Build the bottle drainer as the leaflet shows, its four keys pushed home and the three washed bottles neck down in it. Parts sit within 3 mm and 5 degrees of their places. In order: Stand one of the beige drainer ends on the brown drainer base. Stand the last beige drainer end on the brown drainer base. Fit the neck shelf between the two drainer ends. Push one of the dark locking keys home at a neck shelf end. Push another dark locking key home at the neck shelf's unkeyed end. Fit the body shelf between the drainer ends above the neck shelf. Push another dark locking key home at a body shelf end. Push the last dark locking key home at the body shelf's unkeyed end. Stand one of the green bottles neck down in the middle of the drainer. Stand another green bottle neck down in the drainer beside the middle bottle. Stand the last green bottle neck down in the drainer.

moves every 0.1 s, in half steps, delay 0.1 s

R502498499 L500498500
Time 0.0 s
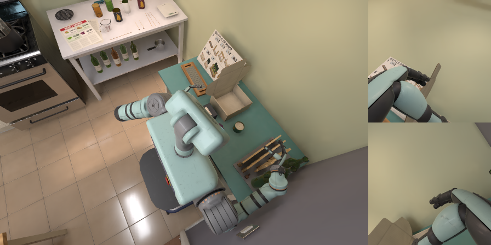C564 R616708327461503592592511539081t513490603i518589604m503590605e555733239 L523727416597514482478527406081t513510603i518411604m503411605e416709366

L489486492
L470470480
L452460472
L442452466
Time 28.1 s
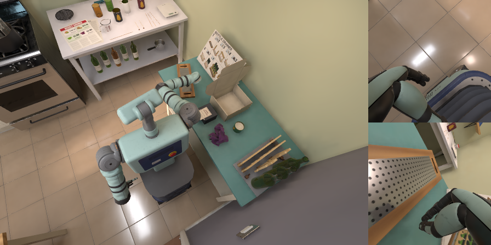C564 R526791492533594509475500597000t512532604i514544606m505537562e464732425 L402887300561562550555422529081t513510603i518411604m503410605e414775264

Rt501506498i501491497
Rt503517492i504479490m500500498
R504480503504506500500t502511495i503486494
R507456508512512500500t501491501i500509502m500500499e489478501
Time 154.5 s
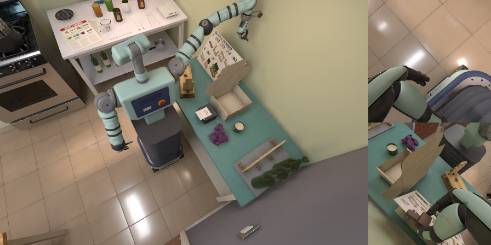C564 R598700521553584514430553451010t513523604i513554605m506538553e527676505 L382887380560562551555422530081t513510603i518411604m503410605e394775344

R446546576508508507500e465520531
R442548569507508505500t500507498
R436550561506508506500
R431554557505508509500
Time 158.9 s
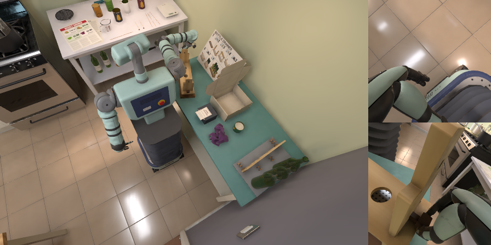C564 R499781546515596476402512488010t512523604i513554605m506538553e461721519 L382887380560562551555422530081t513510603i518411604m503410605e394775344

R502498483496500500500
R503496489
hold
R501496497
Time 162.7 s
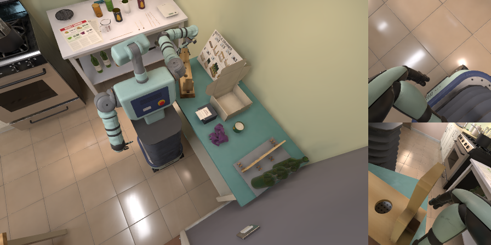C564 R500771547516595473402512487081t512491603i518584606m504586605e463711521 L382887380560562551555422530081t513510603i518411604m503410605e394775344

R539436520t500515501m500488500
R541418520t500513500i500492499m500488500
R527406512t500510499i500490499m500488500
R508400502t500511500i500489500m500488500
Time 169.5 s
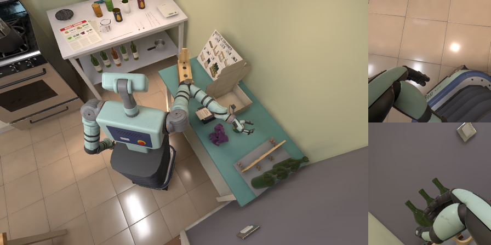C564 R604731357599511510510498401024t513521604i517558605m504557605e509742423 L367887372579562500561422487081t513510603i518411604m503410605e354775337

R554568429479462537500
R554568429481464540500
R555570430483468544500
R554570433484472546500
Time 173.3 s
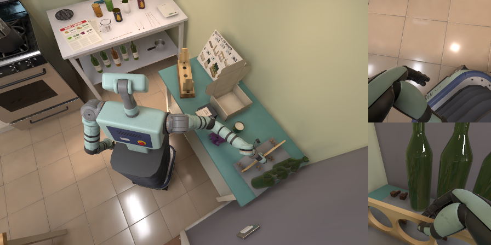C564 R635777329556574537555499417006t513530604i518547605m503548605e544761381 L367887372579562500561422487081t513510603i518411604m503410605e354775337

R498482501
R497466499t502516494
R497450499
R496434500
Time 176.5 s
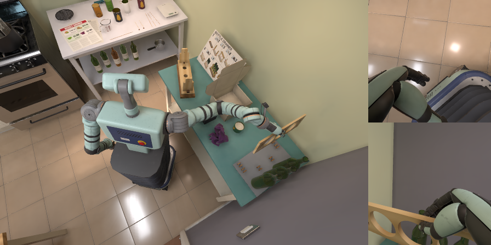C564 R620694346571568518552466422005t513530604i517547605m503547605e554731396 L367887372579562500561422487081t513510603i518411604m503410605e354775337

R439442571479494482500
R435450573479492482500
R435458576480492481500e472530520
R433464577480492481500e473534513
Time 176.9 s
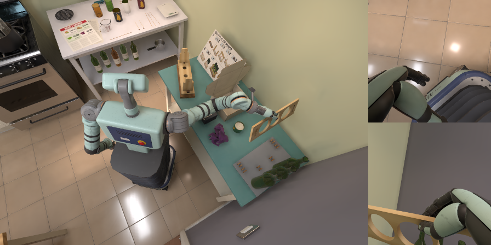C564 R607682362580559510548446431005t513530604i517548605m503547605e548736401 L367887372579562500561422487081t513510603i518411604m503410605e354775337

R431470578479490482500e471536514
R430478580479488482500e468536513
R430484580480488481500e468540509
R430486580480488481500e468538504
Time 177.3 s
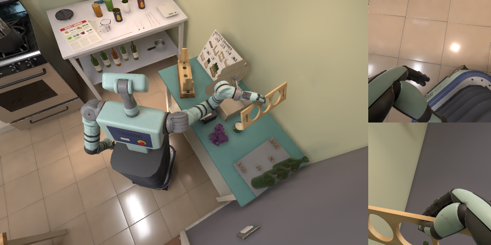C564 R594677377586550507544431442005t513530604i517548605m503547605e543742403 L367887372579562500561422487081t513510603i518411604m503410605e354775337

R430492580482488480500e469538499
R430496580482488480500e472540495
R430500580482488480500e474536494
R430504580483488482500e477534492
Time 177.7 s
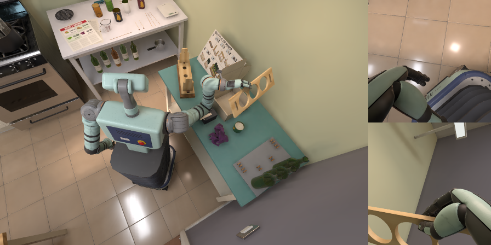C564 R576674398593536508536416459005t513530604i517548605m503548605e535752403 L367887372579562500561422487081t513510603i518411604m503410605e354775337

R432508579483488482500
R432510579485486481500
R432512579487486480500
R432514579487486480500i500488495e489522488
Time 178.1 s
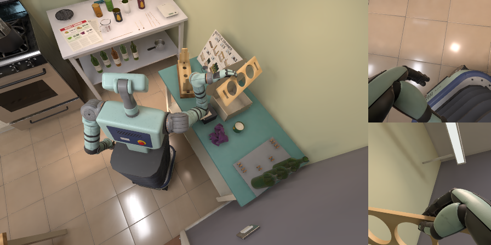C564 R561676416596523513526408472005t513530604i517548605m503548605e530758402 L367887372579562500561422487081t513510603i518411604m503410605e354775337

R431518578487486480500e493518488
R434520578487486480500e491516491
R434522578487484480500e490512494
R433524577488484482500e489510497
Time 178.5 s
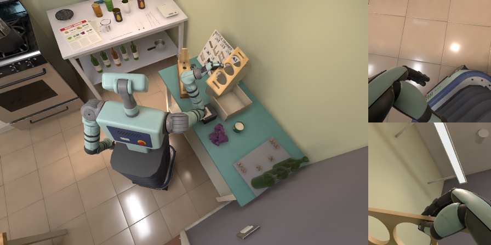C564 R547680431597511520515403482005t513530604i519548605m503548605e528761400 L367887372579562500561422487081t513510603i518411604m503410605e354775337

R435528576489484481500e487508498
R436530577490484483500e491506500
R437532576490484483500
R438534574492484482500
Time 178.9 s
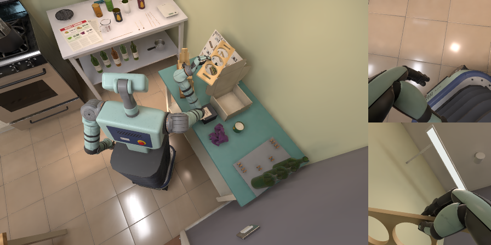C564 R530687451595498532501400492005t513530604i519548605m503548605e525762401 L367887372579562500561422487081t513510603i518411604m503410605e354775337

R438536574493484483500
R438538574493482483500
R440542573494482485500e486496512
R441546570496482489500e481496515
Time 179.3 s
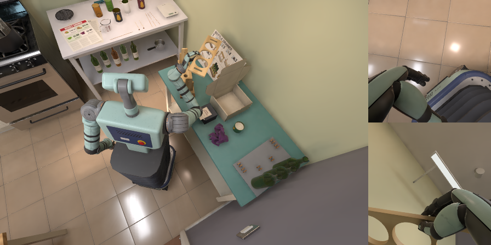C564 R515695468589488543488401496005t513530604i519548605m503548605e521762403 L367887372579562500561422487081t513510603i518411604m503410605e354775337

R442548569496480493500e472500516
R444552568498478497500e468500516
R446558563500478500500e468502513
R452566557498476501500
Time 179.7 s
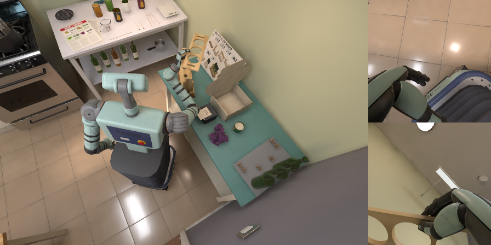C564 R502707484581484556484401495005t513530604i519548605m503548605e514762407 L367887372579562500561422487081t513510603i518411604m503410605e354775337

R462578547497472499500
R473588534498470501500
R491592517498468501500
R501586502500468500500
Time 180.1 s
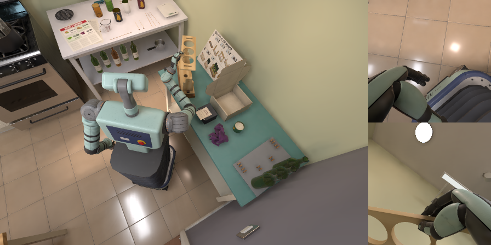C564 R493725494568485572486401493005t513530604i519548605m503548605e513766403 L367887372579562500561422487081t513510603i518411604m503410605e354775337

R505564497500476500500i498487494
R505538497500484500500
R501516497
R499502498500498500500
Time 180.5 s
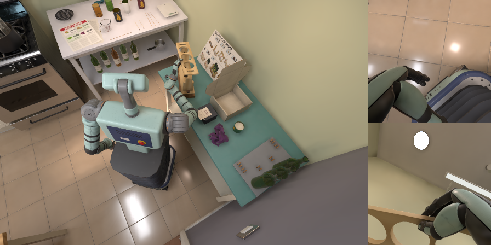C564 R494738494555485582487401490005t513530604i517547605m503548605e516768399 L367887372579562500561422487081t513510603i518411604m503410605e354775337

hold
hold
R503496496500500500500
hold
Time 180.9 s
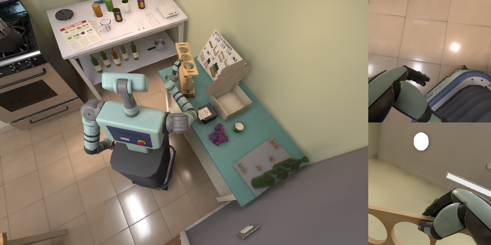C564 R493738494555485582487401491005t513530604i517547605m503548605e516769399 L367887372579562500561422487081t513510603i518411604m503410605e354775337

R501500497501504497500
R501508497502508495500
R502514495503510494500
R502514495503510494500
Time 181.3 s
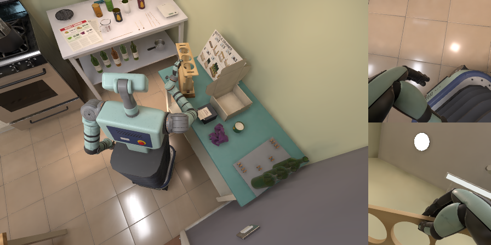C564 R494740494558483580484402491005t513530604i517547605m503548605e514769399 L367887372579562500561422487081t513510603i518411604m503410605e354775337

R503512496502508495500
R501508497501504497500
R501506497
hold
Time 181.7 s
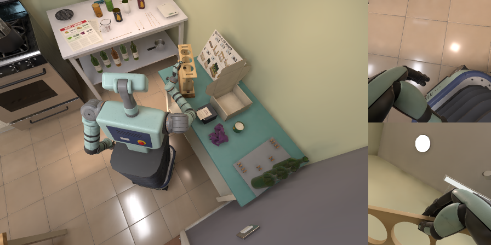C564 R494743494561481577481402490005t513530604i517547605m503548605e513770399 L367887372579562500561422487081t513510603i518411604m503410605e354775337

hold
hold
hold
hold
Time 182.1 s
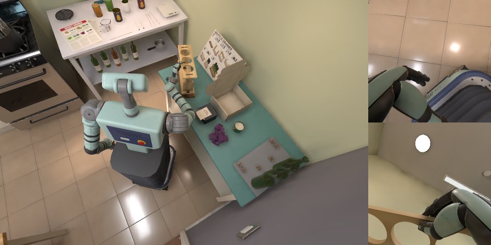C564 R494744494561481577481402490005t513530604i517547605m503548605e513770399 L367887372579562500561422487081t513510603i518411604m503410605e354775337

R504496495
hold
hold
hold
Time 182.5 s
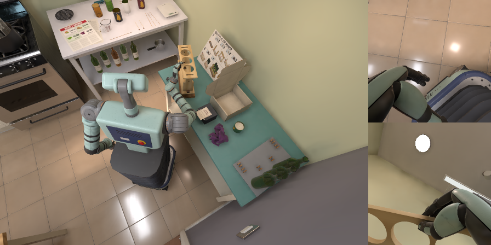C564 R495744493561481577481402491005t513530604i517547605m503548605e513770399 L367887372579562500561422487081t513510603i518411604m503410605e354775337

R500500500503502498500
R497506502
R497508499502502499500
R499508498
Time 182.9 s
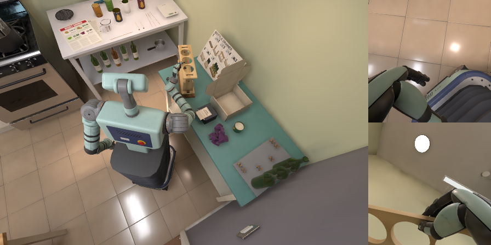C564 R494745494562479576480403489005t513530604i517548605m503548605e511770399 L367887372579562500561422487081t513510603i518411604m503410605e354775337

R501504497
hold
hold
hold
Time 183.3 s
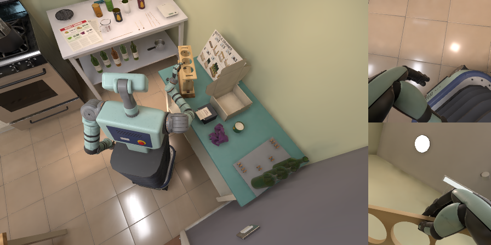C564 R494746494562479576480403489005t513530604i517547605m503548605e511770399 L367887372579562500561422487081t513510603i518411604m503410605e354775337

R499504498
R499512498
R500512496
R500510496
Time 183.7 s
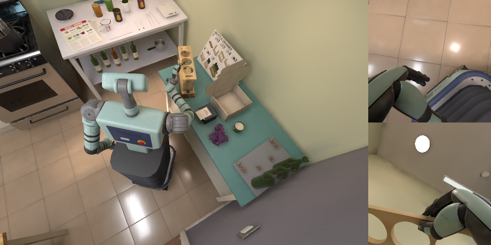C564 R494748494562479576480403489005t513530604i517548605m503548605e510771399 L367887372579562500561422487081t513510603i518411604m503410605e354775337

R501512497
R501510497t501515495m501493497
R499504498
hold
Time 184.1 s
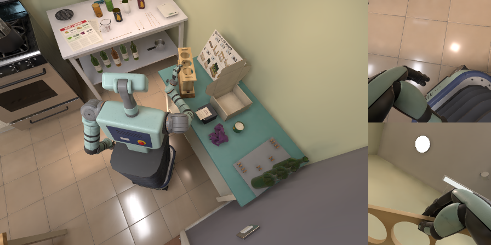C564 R494751494562479576480403489005t513530604i517547605m504548605e509771399 L367887372579562500561422487081t513510603i518411604m503410605e354775337

hold
R501500497504500507500
R501506497506500515500
R499512498505500520500
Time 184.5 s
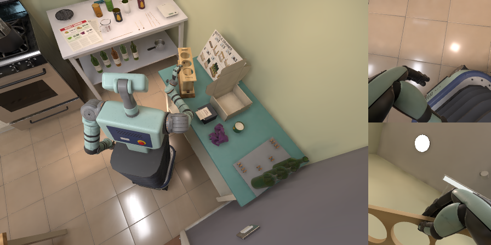C564 R494752494562480576483402488005t513530604i517547605m504547605e508771399 L367887372579562500561422487081t513510603i518411604m503410605e354775337

R499514498504502523500
R501514497502502524500
R501514497499500523500
R501512497498500517500
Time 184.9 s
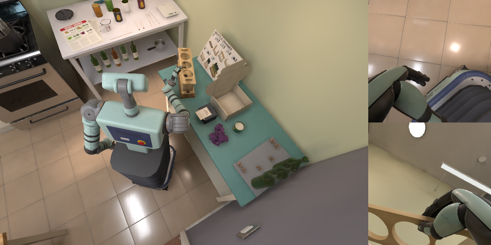C564 R494756494566490575501401486005t513529604i517546605m504547605e499773399 L367887372579562500561422487081t513510603i518411604m503410605e354775337

R501508497498500513500e491500500
R501504497499500507500t503517494i500490496m500494497e497498502
hold
R501496497501500502500
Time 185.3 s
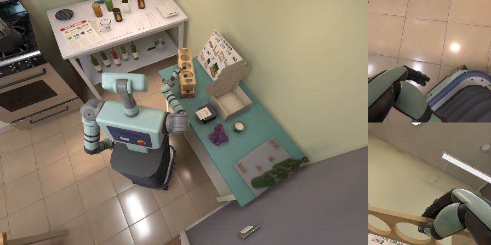C564 R494759494566496575509401487005t511529604i518545604m504548605e498773399 L367887372579562500561422487081t513510603i518411604m503410605e354775337

hold
Rt503514496i499493497m500495498
Rt501505499i499498499m500498499
Rt500499500i500501500m500501500
Rt500499500i500502500
Rt500498500i500502500m500502500
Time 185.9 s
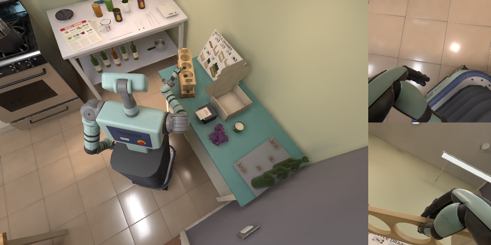C564 R494759494566497575510401487009t511526605i518547605m504549605e498773399 L367887372579562500561422487081t513510603i518411604m503410605e354775337

Rt500498500i500502500m500503500
Rt501495499i500506500m500506500
Rt501492500i500511501m500510500
Rt501494500
hold
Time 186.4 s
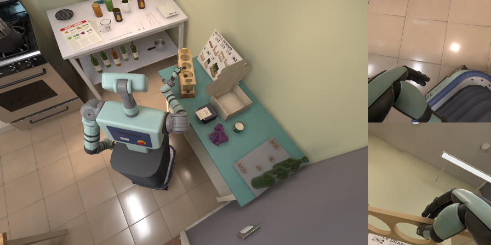C564 R494759494566497575510401487018t512522604i518552605m504554605e498773399 L367887372579562500561422487081t513510603i518411604m503410605e354775337

Ri499503500
hold
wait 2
R500496496
R489496485
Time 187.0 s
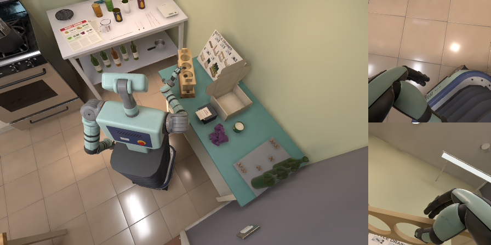C564 R494759493566497575510401487028t512519605i517559605m504560605e498773398 L367887372579562500561422487081t513510603i518411604m503410605e354775337

R479494475
R474490466
R474490466
R483484478
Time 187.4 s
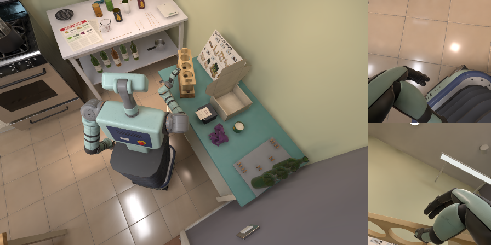C564 R488758487566497575510401487028t512519605i517559605m504560605e497776394 L367887372579562500561422487081t513510603i518411604m503410605e354775337

R493480488
R500486496
hold
hold
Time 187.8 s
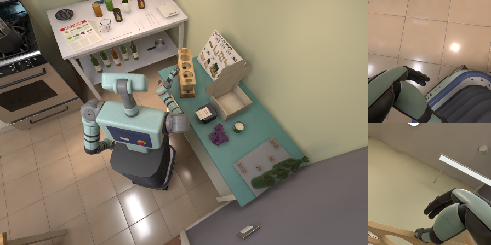C564 R487755486566497575510401487028t512519605i517559605m504560605e497776394 L367887372579562500561422487081t513510603i518411604m503410605e354775337

R501496497
Ri500501500
Rt500497500i500505501m500496498
Rt500488501i498514502m500486489
Rt501478500i497522500m501478474
Rt501474499i496523498m501480466
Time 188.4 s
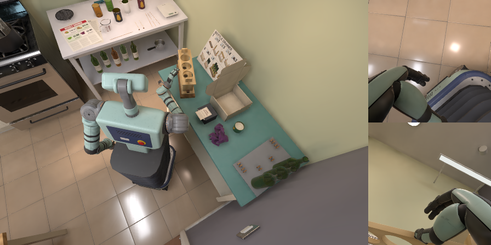C564 R487755486566497575510401487031t512516605i517564607m504555603e497776394 L367887372579562500561422487081t513510603i518411604m503410605e354775337

Rt501480498i497517497m501490472
Rt500489498m501497483
hold
Rm500500495
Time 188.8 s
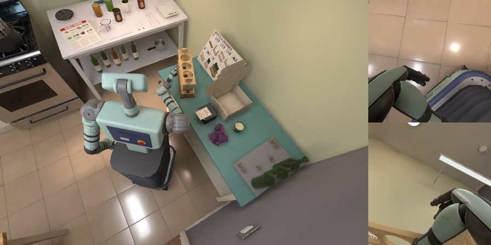C564 R487755486566497575510401487059t513490603i513588604m505536567e497776394 L367887372579562500561422487081t513510603i518411604m503410605e354775337

R500494496t500503501i500497501
R496480477t500509501i500492501
R493466456t500511501i500488501
R491456439t500512500i500489500
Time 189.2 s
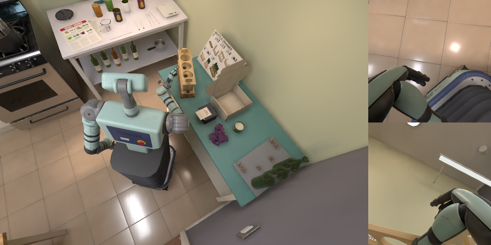C564 R487753484566497575510401487056t513492604i513585605m505536563e498777392 L367887372579562500561422487081t513510603i518411604m503410605e354775337

R490450432t500511500
R492458445t500511500i500494499e522508478
R495470462t500513500i500490500
R498484480t500503500i500497500m500500499
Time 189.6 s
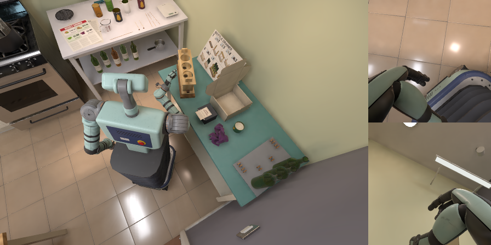C564 R484744470566497575510401487033t513508605i513572605m505536563e503780385 L367887372579562500561422487081t513510603i518411604m503410605e354775337

Rt500508499i500492499m500500498
Rt500501500i500497500m500501500
Rt500503500i500495500
Rt500502500i500497500m500500501
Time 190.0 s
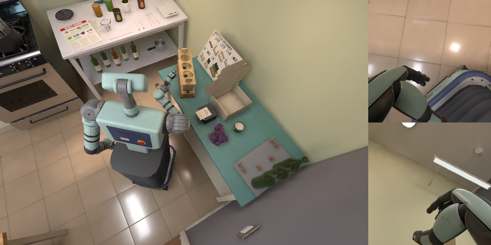C564 R484743469566497575510401487023t513515604i513564605m505537562e504780385 L367887372579562500561422487081t513510603i518411604m503410605e354775337

Rt500510498i500490498m500500498 B497497501
Rt500503500i500497500m500499500 B490491503
R503496494500500500500t499499500i499502500 B481483505
Rm500500501 B472474508
